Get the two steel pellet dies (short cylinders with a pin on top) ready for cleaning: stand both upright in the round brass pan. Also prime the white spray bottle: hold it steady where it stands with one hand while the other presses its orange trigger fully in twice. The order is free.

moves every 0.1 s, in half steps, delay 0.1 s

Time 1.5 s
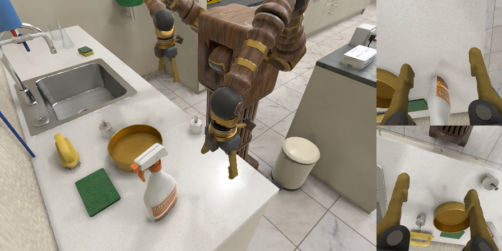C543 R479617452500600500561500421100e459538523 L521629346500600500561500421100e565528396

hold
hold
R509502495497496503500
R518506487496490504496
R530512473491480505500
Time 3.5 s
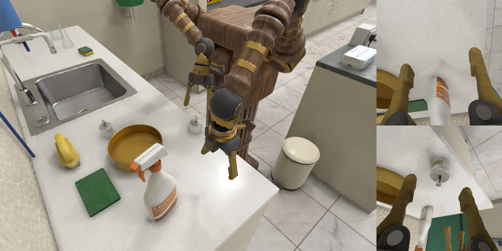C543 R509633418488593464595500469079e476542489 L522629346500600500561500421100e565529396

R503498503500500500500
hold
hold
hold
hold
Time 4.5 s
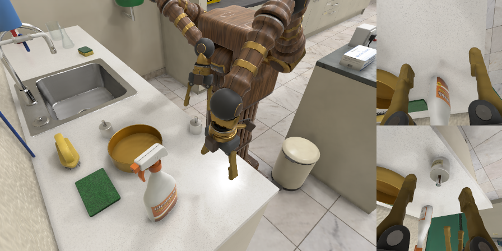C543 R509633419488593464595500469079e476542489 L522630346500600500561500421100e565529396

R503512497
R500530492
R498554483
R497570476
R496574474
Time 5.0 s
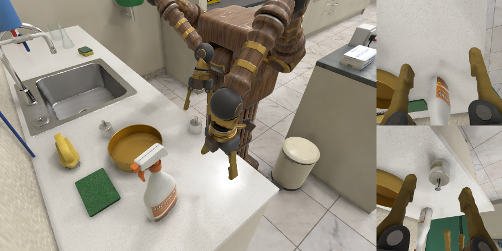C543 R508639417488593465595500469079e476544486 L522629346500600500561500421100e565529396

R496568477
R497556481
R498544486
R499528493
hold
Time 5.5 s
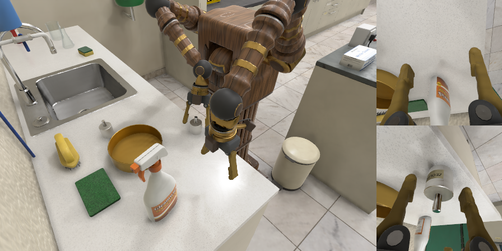C543 R507651412488593465595500469079e477553479 L522630346500600500561500421100e565529396

R503504500
R504500502500500500460
R504500502500500500460
R503498503500500500460
R503498503500500500460
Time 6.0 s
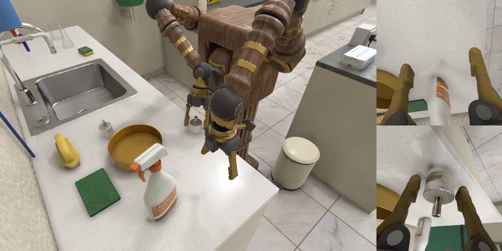C543 R507652411488593464595500469049e477554478 L522630346500600500561500421100e565529396

R503498503500500500460
R503498503500500500490
R503496503500500500490
R503480503500500500490
R503458503
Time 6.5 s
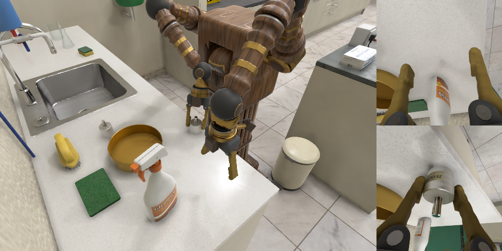C543 R507652411488593465595500469048e477554478 L521630346500600500561500421100e565529396

R503426503
R506402503
R504400504
R506416503
R503444503
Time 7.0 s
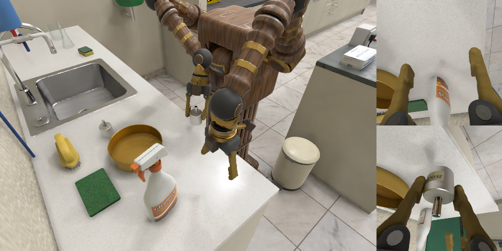C543 R507636411488593465595500469048e477546484 L521630346500600500561500421100e565529396

hold
hold
hold
R506494503
hold
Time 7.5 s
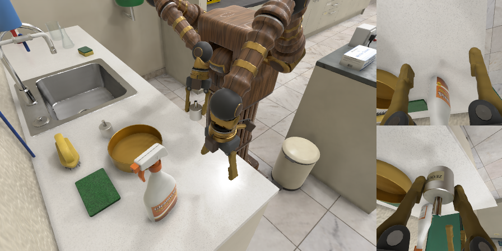C543 R506633411488593465595500469048e476545486 L521630346500600500561500421100e565529396

hold
hold
hold
hold
R489494497
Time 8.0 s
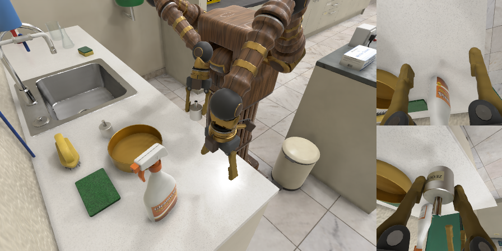C543 R507633411488593465595500469048e477545486 L521630346500600500561500421100e565529396

R471494489499502501500
R440492476
R415492466500504500500
R395490458500504500500
R385490453499506499500
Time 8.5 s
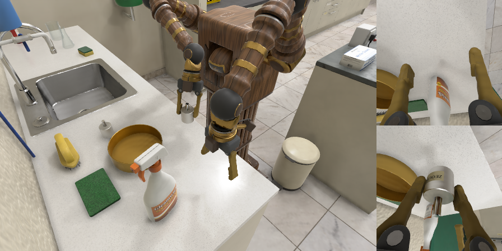C543 R496633406488593465595500468048e473547487 L522630346500600500561500421100e565529396

R381488451499506501500
R378488451499506501500
R378488451
R378488451499504501500
R379486453499504501500
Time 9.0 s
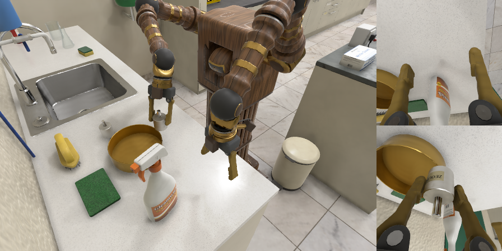C543 R468632394487593466593500464048e464559487 L521630346500600500561500421100e565529396

R381486454499506501500
R385494456
R394508461499504501500
R422540473499504501500
R457568488
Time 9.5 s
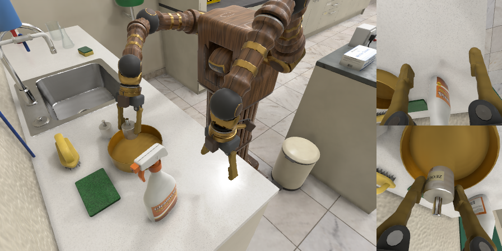C543 R445632385486593466592500462048e464569482 L521630346500600500561500421100e565529396

R486582499
R501578504
R508560506
R510542508
R510520508
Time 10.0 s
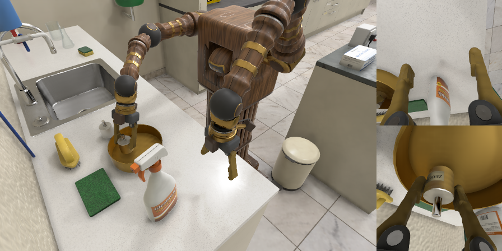C543 R441649383486593466592500461048e466581478 L521630346500600500561500421100e565529396

R508508509499500501523
R508500509
hold
hold
hold
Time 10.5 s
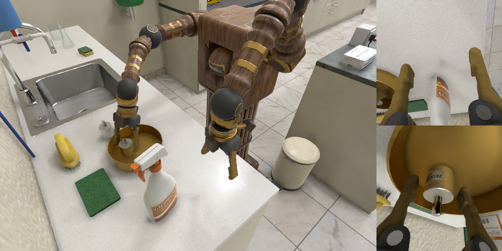C543 R441651383485593466592500461071e466583478 L521630346500600500561500421100e565529396

hold
hold
hold
hold
R505496509
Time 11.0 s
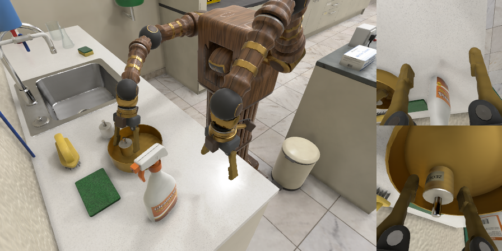C543 R441652383486593466592500461071e466583478 L522630346500600500561500421100e565529396

R504494507
hold
hold
hold
R508480512
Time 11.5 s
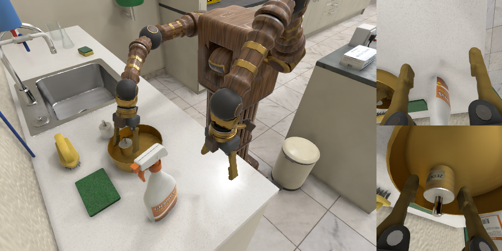C543 R441651383486593466592500461071e466583477 L522630346500600500561500421100e565529396

R509462513
R509432516
R507410520
R500392527500502500500
R487388539503502500503
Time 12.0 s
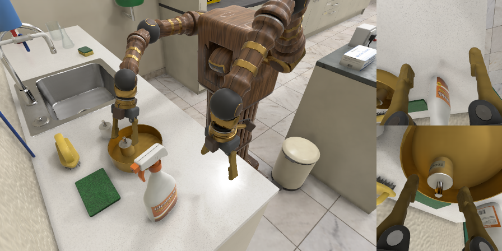C543 R441641385485593466592500461071e464577480 L522630346500600500561500421100e565529396

R464408559504506499500e493472517
R441438578506508497503e482486527
R427472593506512497500
R423496599506512497500
R427518598506512497500
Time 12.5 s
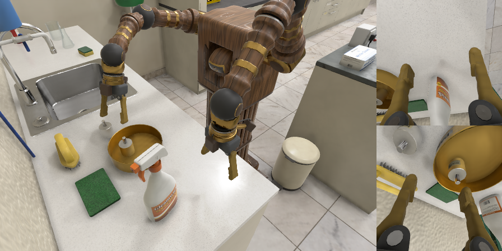C543 R431626397485594469590500456077e459567489 L522630346500600500561500421100e565529396

R434530591506512497500
R449532575504510499500
R466528558503508500503
R484518536
hold
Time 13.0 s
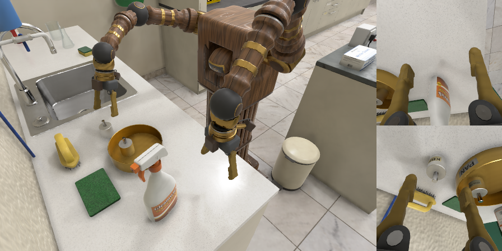C543 R419632413484595473586500450080e451567502 L521630346500600500561500421100e565529396

hold
hold
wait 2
R504496504500500500500
hold
hold
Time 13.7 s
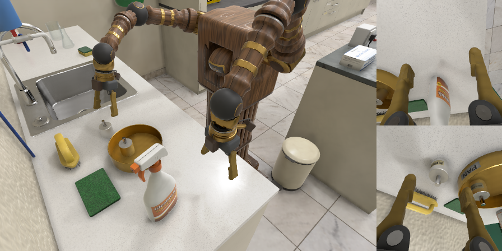C543 R418633414484595473586500449080e450568504 L522630346500600500561500421100e565529396

R504498504
hold
R503500503
R501512501
R499528496
R496552490
R492570485
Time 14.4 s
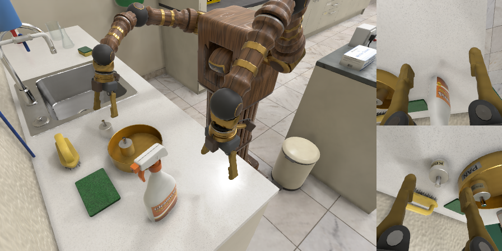C543 R418635413484595473586500449080e450569503 L522629346500600500561500421100e565529396

R492572485
R495566486
R496554490
R499542493
R501526499
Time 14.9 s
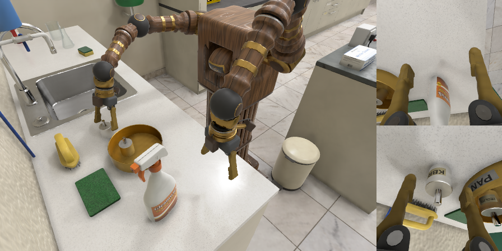C543 R416649410485595473586500449080e451578497 L522630346500600500561500421100e565529396

hold
hold
R505498506500500500460
R505498506500500500460
R505496506501500501460
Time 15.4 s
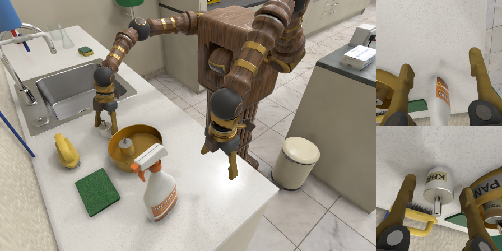C543 R415652409485595473586500449076e452581495 L522629346500600500561500421100e565529396

R505496506500500503460
R505496506500500503460
R505496506499500501490
R505492506500500500490
R505478506500500500490
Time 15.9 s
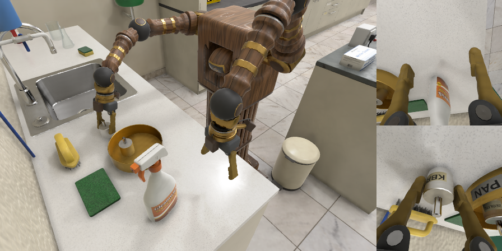C543 R415653409485595473586500449049e452581495 L522630346500600500561500421100e565529396

R505458506
R505426506
R505404506
R507400507
R507418507
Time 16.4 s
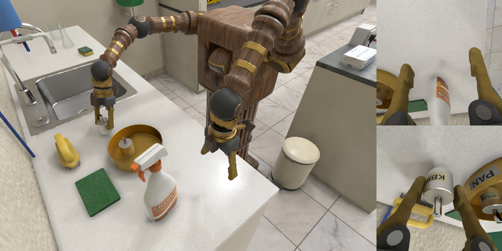C543 R415644409485595473586500449049e452577496 L521630346500600500561500421100e565529396

R507446507
R507470507
hold
hold
hold
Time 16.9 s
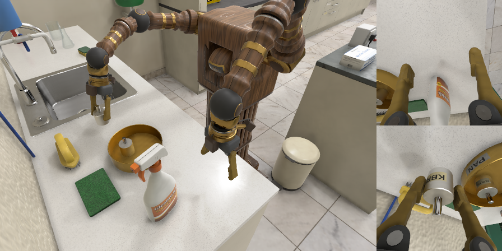C543 R415634409485595473586500449049e453572497 L521630346500600500561500421100e565529396

R523490501
R540488494500498503500
R567482482500496503500
R591478472499494501500e528498456
R611478465499492501500e534494451
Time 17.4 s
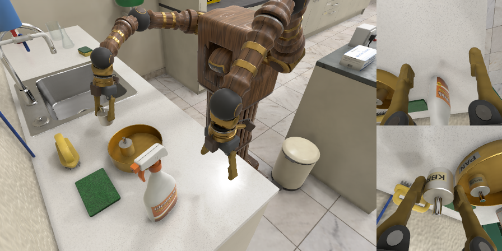C543 R423633405485595473587500451049e454569496 L521630346500600500561500421100e565529396

R622480462500490500500e538496447
R629480461500490500500e540500443
R628484463500490500500e541504441
R624498464500490500500e541512441
R612516466500492500500e540524440
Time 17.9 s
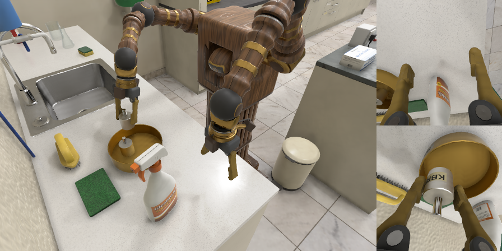C543 R448631396487595472590500457049e461564489 L521630346500600500561500421100e565530396

R582546477e528542448
R549572488e516558458
R521582500499498501500 L503498503
R510578505
R505558506
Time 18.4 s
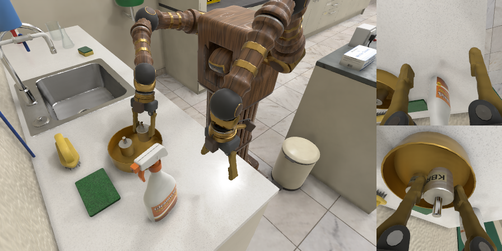C543 R458643392487595472591500459049e464568483 L521630346500600500561500421100e565529396

R505542506
R505520506
R504510504500500500523
hold
hold
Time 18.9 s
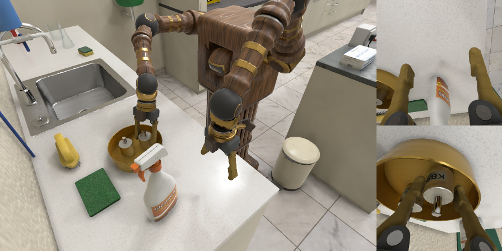C543 R458651392487595471591500459064e463573482 L521629346500600500561500421100e565529396

hold
hold
hold
hold
R504480507 L500496506496500504500
R505456509 L492496510490500509500
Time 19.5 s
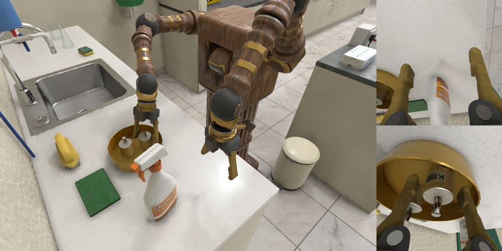C543 R458651393487595472591500459072e463573482 L521630346500600500561500421100e565529396

R507420510497500500500 L484492515484500518500
R507392510496500501503 L476490519476498524500
R501378501486500505500 L471490521473498530500
R493382490474498507503 L469490522470498532500
R489402475464496511500 L468490521469498534500
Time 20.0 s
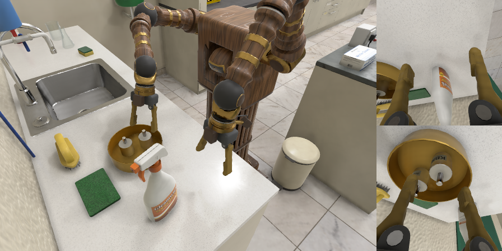C543 R458633393486593467591500460077e463564486 L517629349485598486562498422100e568525401

R488426465457494512500 L468490518467496535500
R495442459454494515500 L468490515467496535500
R502452455451492514504e496502504 L470492514467496535500
R512456454451492514500 L471494510467494535500
R521462454453490513500 L473494508469494534500
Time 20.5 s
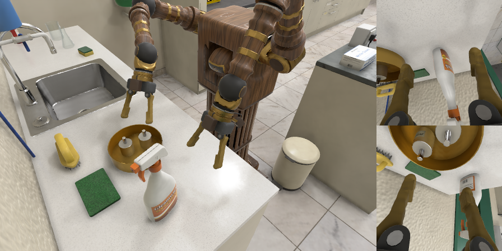C543 R456619385480578440593496464081e461557493 L510627352463586464565496424100e568521408

R531466456453488513500 L473496506469492534500
R538470452453486513505 L473498503469492534500
R545472451453484513500e477574480 L474500502467492535500
R551472449453482513500 L475500499467492535500
R558474448453482513500 L475502496467490535500
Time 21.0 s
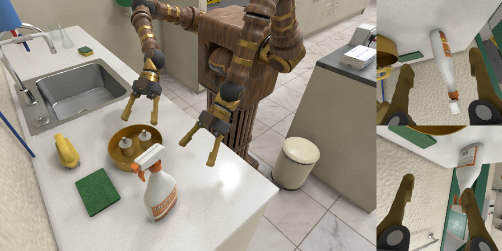C543 R463612373481548414597495475086e459562493 L503627352446562443571496429100e559524411

R562476447453482513503 L478502493469490534500
R566478448454482515500 L481504493470490532500
R566480451455484513500 L482502492473490533500
R557484459463486512500 L486502494476492527500
R544488471473490508500 L490500495482494522500
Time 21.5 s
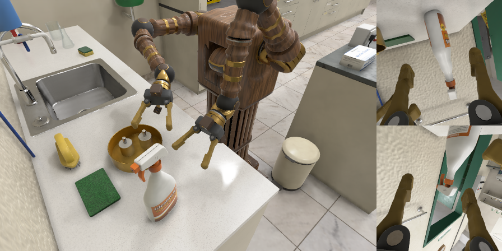C543 R474608363488521403599498487089e457579488 L498628351440538430576499434100e548532408

R526490484483494508500 L496500498
R516494494 L500500500494498505500
R507496499496498501500 L501498501
hold
hold
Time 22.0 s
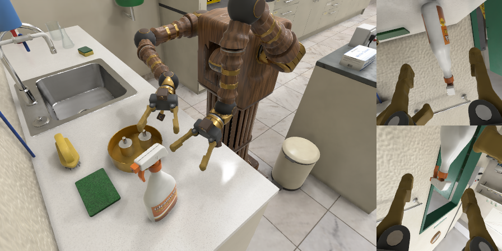C543 R478607359491511401600500491089e458589485 L497628350439529426577500436100e543538407

hold
hold
hold
L506498503
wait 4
L495502491
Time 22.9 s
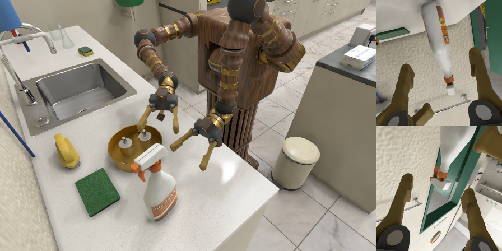C543 R478607359492510401600500492089e458589486 L497628350439529426577500436100e543537407

L484508477
L467516454500502500500
R503498503 L454524437500504500500
L446528428
L443528425
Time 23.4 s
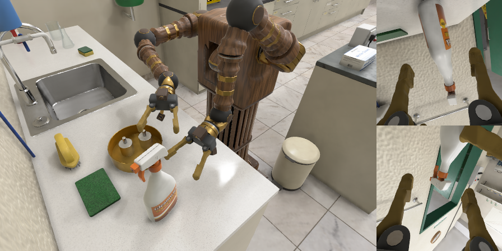C543 R478607359492511401600500492089e458589486 L491631342438529427576500435100e542541403

L448524434
L455520444
L464516457
L473512467
L484506479
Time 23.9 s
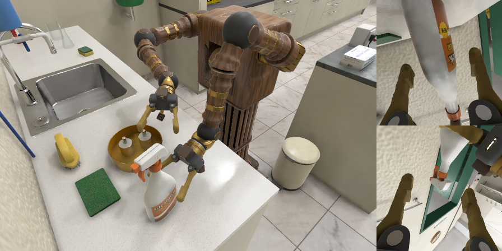C543 R478607359492511401600500491089e458589486 L481637330438529427576500435100e539550397

hold
hold
L503498503500500500460
L503498503500500500460
L503498503500500500460
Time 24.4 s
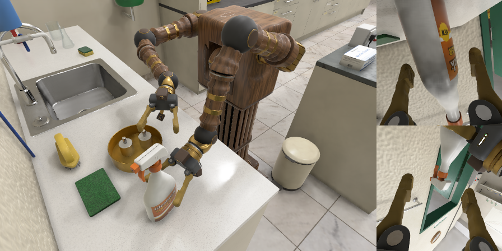C543 R478607359492510401600500491089e458589486 L479637328438529427576500435096e539552396

L503498503499500501460
L504498502499500501478
hold
L503498503
L501498504500506500492
L501498507500512500500
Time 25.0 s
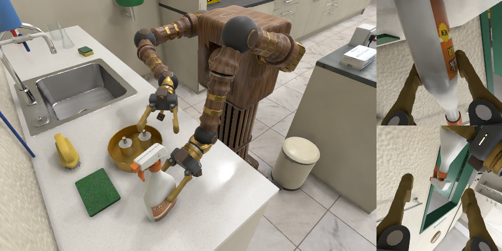C543 R478607359492511401600500492089e458589486 L479637328438529427576500435055e539552396

L504498510500518500500
L504498513500522500500
L504498513500524500500
L504498513500524500500
L504498513500526500500
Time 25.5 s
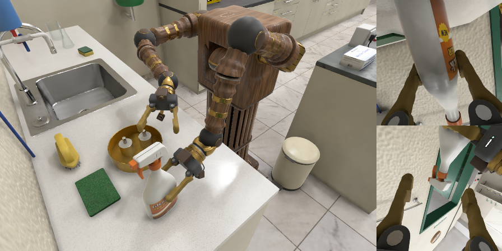C543 R478607359492511401600500492089e458589486 L479637329429529435567500426055e543552392

L505498514500526500500
L505498514500526500500
L505498514500524500500
L502498514500524500500
L502498514500524500500
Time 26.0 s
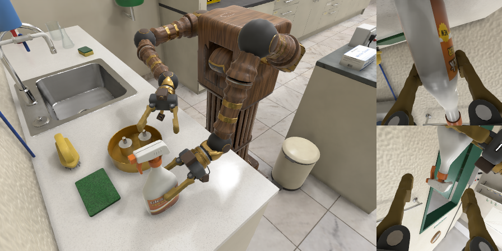C543 R478607359492511401600500492089e458589486 L479637332418529451552500414055e550552385

L503498516499524501500
L505498514499524501500
L505498514499524501500
L505498514500526500500
L505498514499526499500
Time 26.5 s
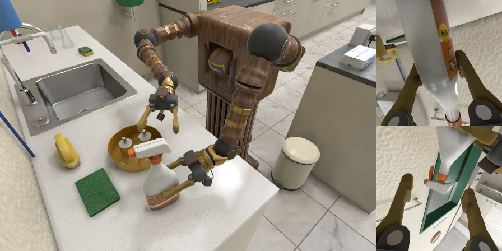C543 R478607359492511401600500492089e458589486 L479637334411529464538500407055e554553382

L505498514499526499500
L505498514499524499500
L505498514500524500500
L505498514500524500500
L505498514500524500500
